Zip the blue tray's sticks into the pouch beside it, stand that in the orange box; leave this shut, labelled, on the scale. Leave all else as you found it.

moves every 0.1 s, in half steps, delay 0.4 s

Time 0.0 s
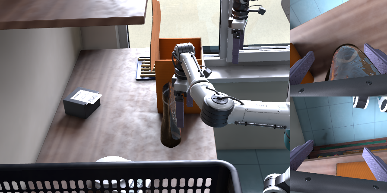C533 R585717659500600500467500405128e656647686 L523735577500600500467500405128e541679505

hold
R500496500 L500496500
R500486500e500486500 L500486500e500486500
R500472500e500470500 L500472500e500472500
R500460500e500460500 L500462500e500462500
R500452500e501458498 L500454500e500456500
R500450500e501458498 L500450500e502456501
R500456500e500460500 L500456500e500458500
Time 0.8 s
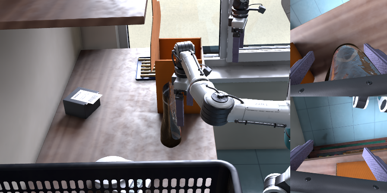C533 R585714659500600500467500405128e656646686 L523733577500600500467500405128e541678505

R500462500e500460500 L500460500e500460500
R500462500e500460500 L500460500e500460500
R500460500e500460500 L500460500e500460500
R500462500e500460500 L500462500e500460500
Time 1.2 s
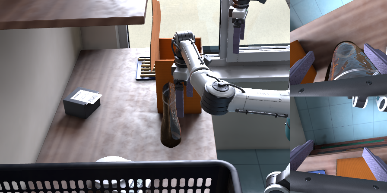C533 R585704659500600500467500405128e656637685 L523722577500600500467500405128e541669505

R500464500e500460500 L500462500e500462500
R500462500e500460500 L500462500e500462500
R500458500e500460500 L500460500e500460500
R500460500e500460500 L500462500e500460500
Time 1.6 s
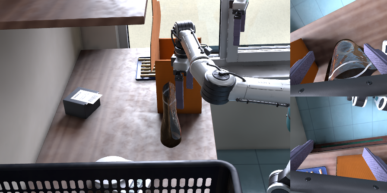C533 R585695659500600500467500405128e656628685 L523713577500600500467500405128e541660505

R500464500e499462502 L500464500e500462500
R500472500e498464503 L500472500e498466499
R500484500e499476502 L500484500e498476499
hold
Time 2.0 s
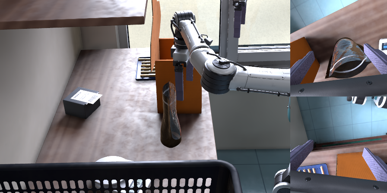C533 R585686659500600500467500405128e656619685 L523704577500600500467500405128e541651505

hold
hold
hold
L500498500
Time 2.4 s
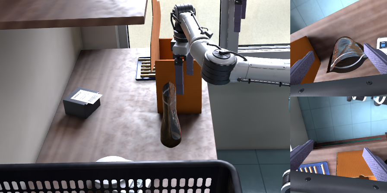C533 R585681659500600500467500405128e656611686 L523700577500600500467500405128e540643505

hold
R499500502496506502500
R502502504489516505500e520514510
R505506504480524508500e535522513
R503508502471534509500e546534519
R498508499461542509500e552548523
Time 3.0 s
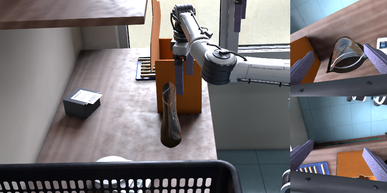C533 R585681659500600500467500405128e656611686 L523699577500600500467500405128e541643505

R493508493453546510500e557562524
R486508482446548510500e557574524
R477506474440548508500e548584522
R469500465436546506500e535594520
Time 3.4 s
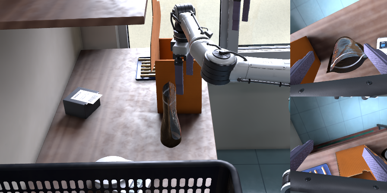C533 R586682660493599486451485414128e663617689 L523699577500600500467500405128e541643505

R462494457433540503500e524602518
R459490451433532501500e508598513
R459486448436524496500e496590509
R460482446443518493500e483580507
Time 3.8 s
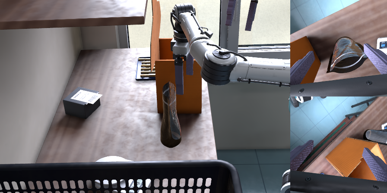C533 R583684656475584453428451451128e674633694 L523699577500600500467500405128e541643505

R465482450450512494500e476568502
R470480456460506493500e474556501
R477486466470504493500e476540500
R486490478481502496500
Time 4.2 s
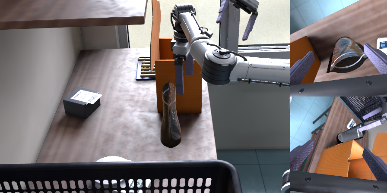C533 R573681644458549424421439505128e675659697 L523699577500600500467500405128e541643505

R494496491491502499500
hold
hold
R489500487500498497460 L495494494505498504460
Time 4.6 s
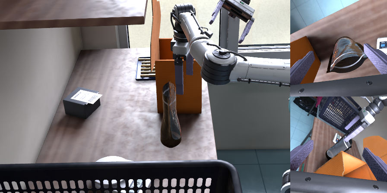C533 R567678636456529415419447524128e671668697 L523699577500600500467500405128e541643505

R474500471499496494460 L488488486511496508460
R460502456499494492460 L482478474520492517460
R453502446498492489500 L474470464530490524460
R448502435499492487460 L469464458534488527460
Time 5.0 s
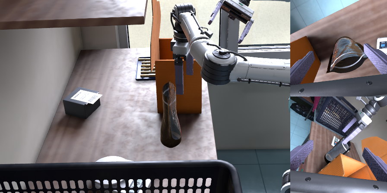C533 R566677635455526415419449527128e671669697 L523699577500600500467500405128e541643505

R446502431503492485460 L469460455536488529460
R448502432507492483460 L469460455536488529460
R451504432510494480466 L469458455534486527465
R452504430515494476500 L467456454533486529500
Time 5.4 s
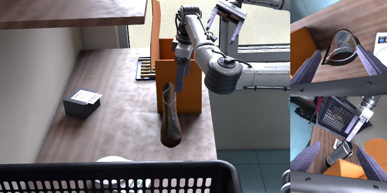C533 R558678626461528412414455523088e656680696 L519695572487598515472511405088e543644490

R453506431519494477500 L467456454535488530500
R455510433524496478500 L468458452536488529500
R455514435525496479500 L469454450536488529500
R455518443529498481500 L469452450536486529500
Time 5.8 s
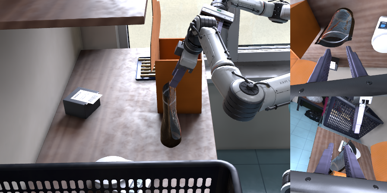C533 R547678610472536411407466516022e632683691 L511686562464585538477531408036e552648466

R454524447532500484500 L469452450535486530500
R454530451533502485500 L470452449535488530500
R453534456537504487500 L472452447536488529500
R458534462536506491500 L475454450533488526500
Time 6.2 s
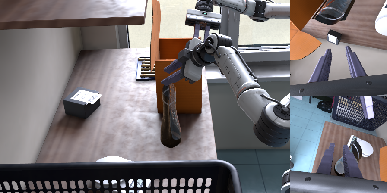C533 R536681595484555418402482506022e608675680 L504676551442561554476550417036e569653447

R462534467533504492500 L477458454530488527500
R464532474530504492500 L479460458528490526500
R466528478528504496500e483480455 L481464461526492522500e526514492
R473526480525504496500e477468426 L483466463523492519500e518522496
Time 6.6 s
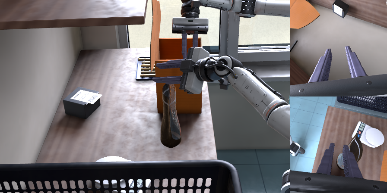C533 R526687584493576435400494504022e591663664 L497665540426531560471566430036e587655436

R476520485522502496500 L487468471520492517500e511520498
R482514487517502497500 L489482477515494511500
R490508493508502499500 L495488489508498506500
hold
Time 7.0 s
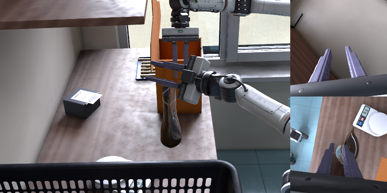C533 R518694578495589454400498506022e583654647 L493657530418504557464574443036e596656433

L500500500
hold
R500504500
R500520500500496500500
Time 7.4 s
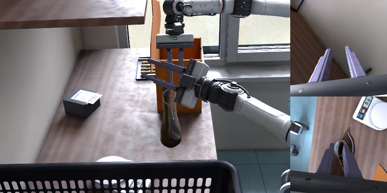C533 R514698575498594466400501507022e580650634 L491652525416490554459576450036e597659433

R503538500500492500500
R503546500
R500546500
R500536500
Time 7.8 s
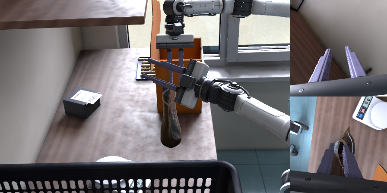C533 R514698575498594466400500507022e580650634 L491652525416490554459576450036e597659433

R500524500502500501478
hold
R500502500500500500500
hold
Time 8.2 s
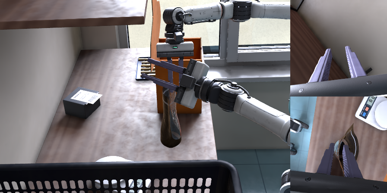C533 R514707575499594466400500504022e580655635 L491652525416490554459576450036e597659433

hold
hold
R501498498
R503482500
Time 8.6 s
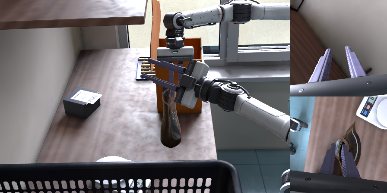C533 R514710575498594466400500504002e580657636 L491652525416490554459576450036e597659433

R508464503500502500500
R531454515500508500500
R560454529500516500500
R580454536498522499500 L501498516499504502500
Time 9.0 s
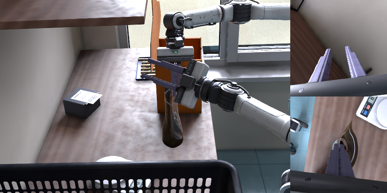C533 R514710575498594466400500504002e580657636 L491652525416490554459576450036e597659433

R588454539500524497500 L501498536497510500500
R589456540500524497500 L502500566493522500500
R591458541500524497500 L508498595489534502500
R590460546500522497500 L519496620481542509500e430478528
